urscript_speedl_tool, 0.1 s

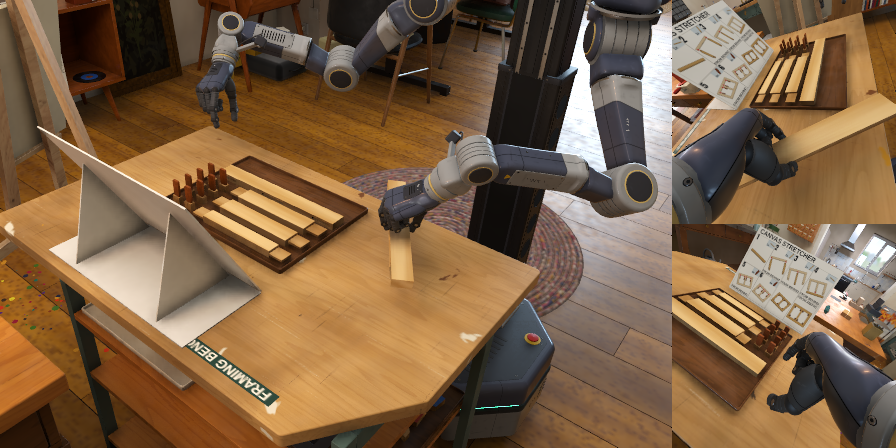R -252 657 1404, 16 95 -26, -44 -17 -88, 40, tips 15 9 124, 15 84 125, 6 44 74, -10 40 66, -22 39 60. L 152 702 1026, 0 96 26, 100 1 -6, 20, tips 15 -22 124, 15 -70 125, 6 -45 63, -10 -43 56, -22 -42 51. Base. Camera 778, 2 56 83, 100 -3 0

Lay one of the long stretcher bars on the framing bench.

speedl(in_tool([0.000, 0.000, 0.000, 0.00, 0.00, 0.00]), a=5) # right
rq_move(149) # right
set_thumb([0.000, 0.000, 0.000]) # right
set_index([0.000, 0.000, 0.000]) # right
set_middle([0.000, 0.000, 0.000]) # right
set_ring([0.000, 0.000, 0.000]) # right
set_little([0.000, 0.000, 0.000]) # right
speedl(in_tool([-0.154, 0.191, -0.021, -0.17, -0.07, 0.71]), a=5) # left
rq_move(241) # left
set_thumb([0.000, 0.000, 0.000]) # left
set_index([0.000, 0.000, 0.000]) # left
set_middle([0.000, 0.000, 0.000]) # left
set_ring([0.000, 0.000, 0.000]) # left
set_little([0.000, 0.000, 0.000]) # left
set_base([0.000, 0.000, 0.00])
